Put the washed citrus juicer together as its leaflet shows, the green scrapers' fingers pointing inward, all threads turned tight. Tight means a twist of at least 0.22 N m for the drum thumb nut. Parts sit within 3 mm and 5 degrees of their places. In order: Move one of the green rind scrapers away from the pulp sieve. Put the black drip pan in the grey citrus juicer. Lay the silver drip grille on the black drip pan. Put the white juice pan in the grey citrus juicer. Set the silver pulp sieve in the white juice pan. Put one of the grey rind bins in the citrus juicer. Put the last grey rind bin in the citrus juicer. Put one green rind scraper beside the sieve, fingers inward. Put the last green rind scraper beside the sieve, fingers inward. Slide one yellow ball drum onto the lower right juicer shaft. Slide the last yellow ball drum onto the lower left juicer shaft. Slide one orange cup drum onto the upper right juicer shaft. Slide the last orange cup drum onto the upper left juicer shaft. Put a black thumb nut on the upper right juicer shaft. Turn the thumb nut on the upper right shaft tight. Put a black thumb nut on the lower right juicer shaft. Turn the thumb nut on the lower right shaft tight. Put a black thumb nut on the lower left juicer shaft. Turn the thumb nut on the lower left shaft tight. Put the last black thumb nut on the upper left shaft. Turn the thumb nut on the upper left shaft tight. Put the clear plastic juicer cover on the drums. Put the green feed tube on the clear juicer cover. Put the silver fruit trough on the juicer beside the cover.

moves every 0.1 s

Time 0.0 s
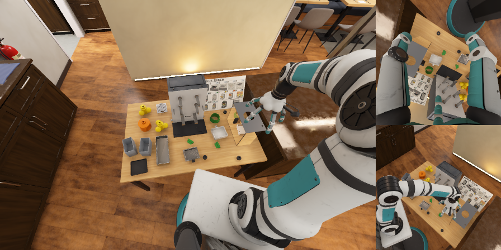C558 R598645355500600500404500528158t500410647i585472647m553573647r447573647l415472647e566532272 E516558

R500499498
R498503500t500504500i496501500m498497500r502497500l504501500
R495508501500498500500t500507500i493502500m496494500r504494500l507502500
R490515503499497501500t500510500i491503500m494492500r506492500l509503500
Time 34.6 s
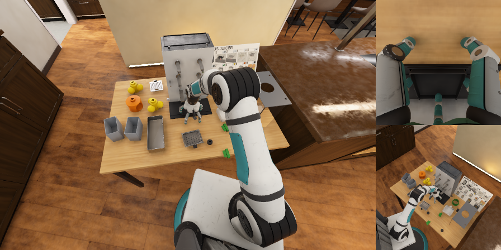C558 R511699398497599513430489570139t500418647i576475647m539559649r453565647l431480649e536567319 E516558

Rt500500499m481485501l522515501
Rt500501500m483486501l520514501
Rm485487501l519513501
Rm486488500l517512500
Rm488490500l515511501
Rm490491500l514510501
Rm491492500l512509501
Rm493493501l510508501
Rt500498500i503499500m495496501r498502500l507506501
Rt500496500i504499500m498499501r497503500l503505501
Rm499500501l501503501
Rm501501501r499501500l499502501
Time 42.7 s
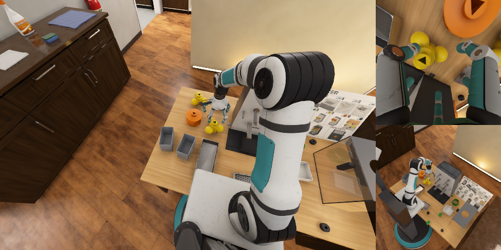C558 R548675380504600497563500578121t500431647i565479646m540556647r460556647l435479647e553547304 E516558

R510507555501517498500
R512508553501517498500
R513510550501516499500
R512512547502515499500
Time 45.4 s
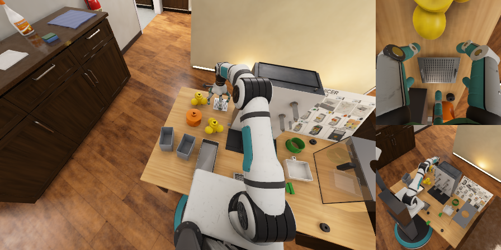C558 R558692423507600498591494541121t500431647i566479646m540556647r460556647l435479647e556585332 E516558

R502516499
R501512498
R501507499
hold
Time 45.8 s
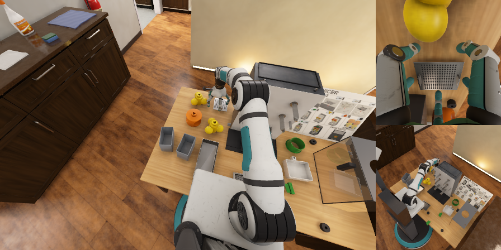C558 R559698423507600498591494541121t500431647i566479646m540556647r460556647l435479647e556588333 E516558

hold
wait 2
Rt500503500i497501501m499499500r500499500l501500500
Rt500507500i494502501m497496500r502496500l504501500
Rt500510500i491503500m495493500r505494500l508502500
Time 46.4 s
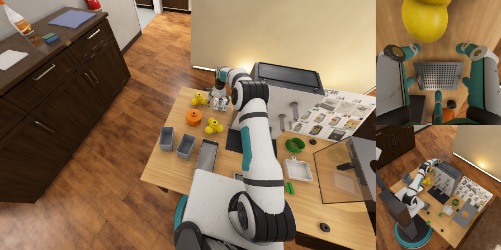C558 R559698423507600499591494541118t500434647i563480647m539555647r460555647l435479647e556588333 E516558

Rt500510500i490503500m494491500r506492500l510503500
Rt500507500i491503500m494491500r507491500l511504500
Rt500504500i495501500m497496500r503496500l504502500
Rt500503500i497501500m501501500r503496500l499500500
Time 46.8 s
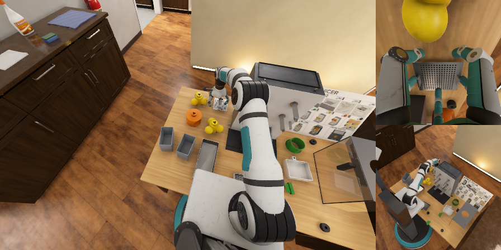C558 R559698423507600499591494541099t500444647i554483647m535548647r466546647l444481647e556588333 E516558

Ri496501500m496496500r502497500l505502500
Rt500508499i487504498m490487498r508489498l515505498
Rt500514497i478507495m484479495r513482495l525509495
Rr511485496l523508496
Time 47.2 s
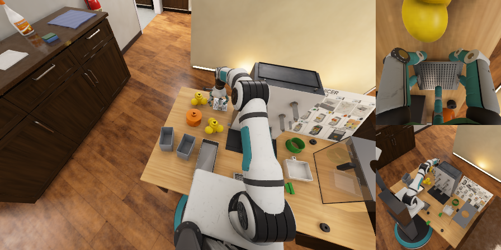C558 R559698423507600499591494541084t500452646i542486645m535545646r474536645l446480646e556588333 E516558

R501496499t500494501i510497501m496498500r495507501l503504500
R501493499m494499500r490513503l503505500
R500490499l504506500
R500487499500501500500i507498501m493498500l505507500
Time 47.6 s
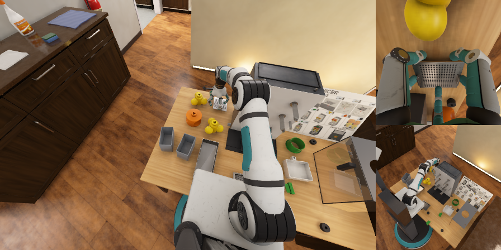C558 R559696423507600499591494541092t500447646i549484646m535546647r470542646l445480647e556587333 E516558

R500484499m492497500l507507500
R501483499m492496500
R501485498m492494499l509506499
R501488498m492492499l510506499
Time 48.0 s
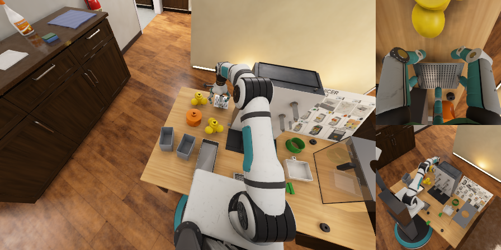C558 R559690422507600498591494540095t500446647i551483646m534548647r468543646l444482647e556583331 E516558

R500492499m491491499l511506499
Rm491491499
Rm490490499l512506498
R501499499m490489499l513506498
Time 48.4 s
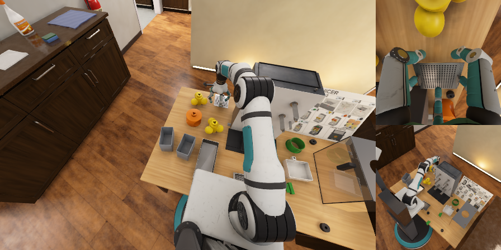C558 R559688423507600498591494540095t500446647i551483646m534548647r468543646l444482647e556582331 E516558

R501498498500499500500m489489498l514506498
R498494492499497501500m488488498l514507498
R495490484498495501500l515508498
R492484474498491501500m487488498
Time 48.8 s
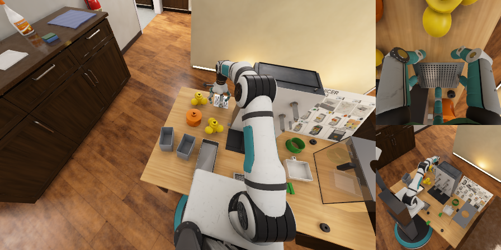C558 R558687419506600497590496544094t500446647i551483646m535547647r468543646l445481647e556579329 E516558

R489480466497488501500m487487497l516509497
R487476458497486501500m486486497
R486475452497484502500l517510497
R487474448497483502500m485486497l517510497
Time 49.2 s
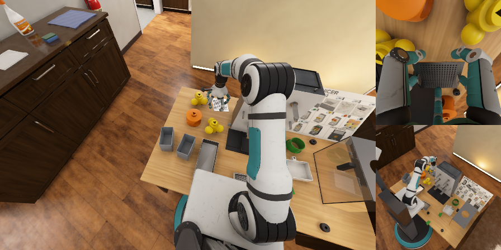C558 R552677402505600495578499563094t500446647i551484646m535546647r468543646l446481647e554561318 E516558

R488474447497482501500m484486497l518510497
R490475446497482500500m483485497l518511497
R493475445497482499500l519511496
R496475445498482498500m482484496
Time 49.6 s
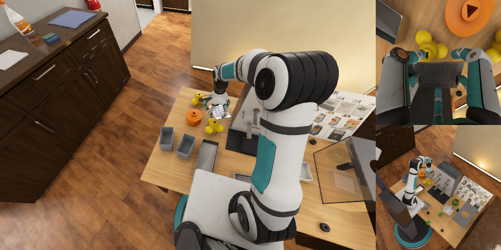C558 R548668381506600494561501579094t500446647i551484646m535546647r468543646l446481647e552544300 E516558

R500476445498482498500l520512496
R504477445497481497500m481484496
R508477445496481496500m481483495l521512495
R514477446496482495500m480483495l521513495
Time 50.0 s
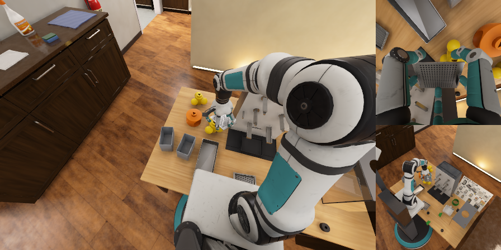C558 R549657354513599493532502595094t500446647i551484646m535546647r468543646l446481647e554533278 E516558

R519477448497482494500m480482495l522513495
R524478451498481493500m479482495
R528479455498480493500l523514495
R528482462499481493500m478481494
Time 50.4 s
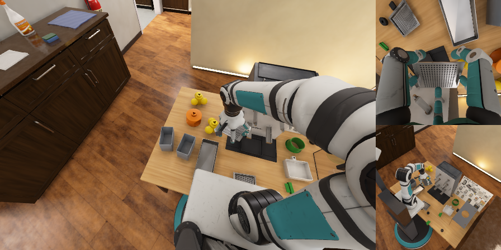C558 R559648333524597497503503600094t500446647i551484646m535546647r468543646l446481647e558529252 E516558

R527485470499482494500l524514495
R522488479499486495500m477480494l524515494
R515491487500490496500l525515494
R508495494m476480493
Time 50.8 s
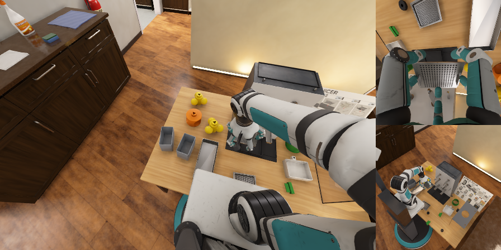C558 R568643323531595503481503598094t500446647i551484646m535546647r468543646l446482646e560530235 E516558

R503498498500498499500m475479493l526516494
hold
Rm475478492l527516493
Rm474478492
Rm474477492l528517493
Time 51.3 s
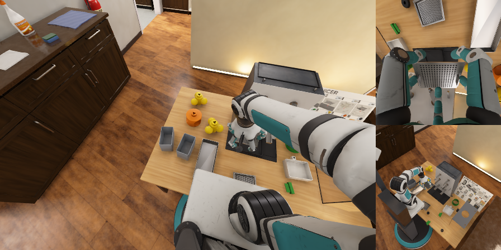C558 R568642323531595503479503598094t500446647i551484646m534546647r468543646l446481646e560530234 E516558

R501500501
R502500501m473476491
Rl529518492
hold
Rm472475490l530518492
Rl530519492
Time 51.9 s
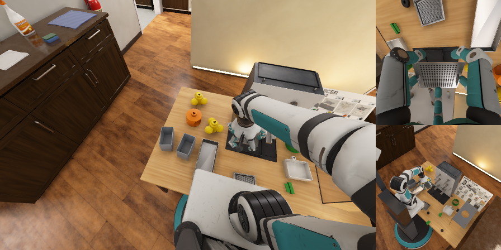C558 R569642323531595503479503598094t500446647i551484646m534546647r468543646l446482647e560530234 E516558

Rm472474490l531519491
Rm471474489
Rm471473489l532519491 B499499500
B498497500
Rm470473488l533520490 B497497500
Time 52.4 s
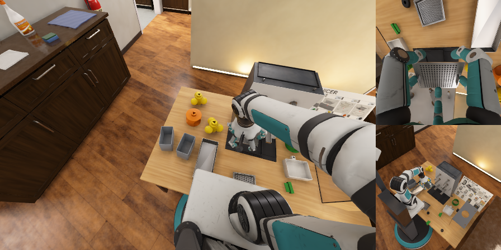C558 R569642323531595503479503598094t500446647i551484646m534546647r468543646l446482647e560530235 E516558

Rm470472488 B497497500
Rl534520490 B497496500
Rm469471488 B497495500
Rm469471487l535521489 B496495500
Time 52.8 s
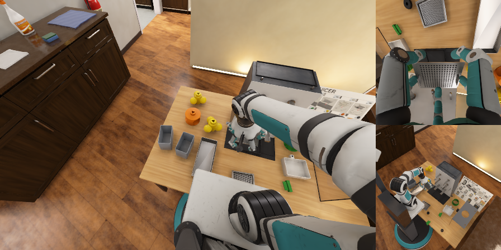C558 R569642323531595503479503598094t500446647i551484646m534546647r468543646l446482647e560530235 E516558

B495495500
Rm468471487l536521489 B495494500
Rl536521488 B495493500
Rl537522488 B495493500
